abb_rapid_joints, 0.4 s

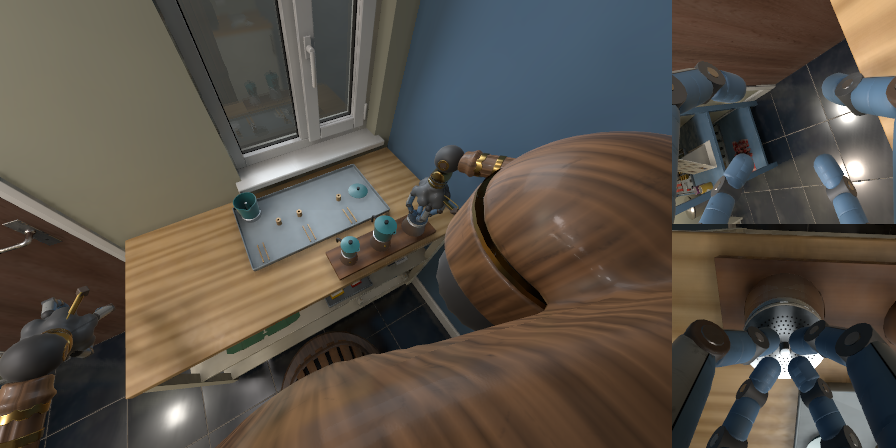R joints 103 84 -114 118 73 -72 -27, 401 -593 118, 0 0 -100, 70 72 0, 18, tips 0 -19 179, 19 1 179, 0 19 179, -19 1 178. L joints -68 -49 71 127 11 -73 120, 560 577 155, 59 40 -70, 28 -92 -29, 90, tips 0 55 179, 54 0 179, 0 -55 179, -54 0 179. Torso joints 466. Base. Head -29 57. Camera 95 -35 858, 48 -26 -83, -48 -88 0
T_ROB_R: MoveAbsJ [102.8,84.2,-114.1,117.8,72.8,-71.8,-26.7], vmax, fine, tool0;
T_ROB_R: g_MoveTo 18.2;
T_ROB_R: Set_thumb [0.0,-18.8,178.8];
T_ROB_R: Set_index [18.6,1.2,179.1];
T_ROB_R: Set_middle [-0.3,18.9,179.0];
T_ROB_R: Set_ring [-18.5,1.0,178.3];
T_ROB_L: MoveAbsJ [-68.0,-48.9,71.0,127.1,11.0,-73.2,119.7], vmax, fine, tool0;
T_ROB_L: g_MoveTo 89.8;
T_ROB_L: Set_thumb [0.0,54.9,178.7];
T_ROB_L: Set_index [54.4,0.0,178.6];
T_ROB_L: Set_middle [0.0,-54.5,178.7];
T_ROB_L: Set_ring [-54.4,0.0,178.6];
Set_torso [466.1];
Set_base [0.0,0.0,0.0];
Set_head [-28.7,56.5];

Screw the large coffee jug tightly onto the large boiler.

T_ROB_R: MoveAbsJ [102.9,84.6,-113.6,118.3,73.3,-72.2,-26.6], vmax, fine, tool0;
T_ROB_R: g_MoveTo 33.4;
T_ROB_R: Set_thumb [0.0,-28.5,178.6];
T_ROB_R: Set_index [28.2,-0.2,178.9];
T_ROB_R: Set_middle [-0.3,28.1,178.8];
T_ROB_R: Set_ring [-28.2,0.1,179.0];
T_ROB_L: MoveAbsJ [-67.9,-48.9,71.0,127.0,11.0,-73.2,119.7], vmax, fine, tool0;
T_ROB_L: g_MoveTo 89.9;
T_ROB_L: Set_index [54.2,0.0,178.2];
T_ROB_L: Set_middle [0.0,-54.3,179.1];
T_ROB_L: Set_ring [-54.1,0.0,178.2];
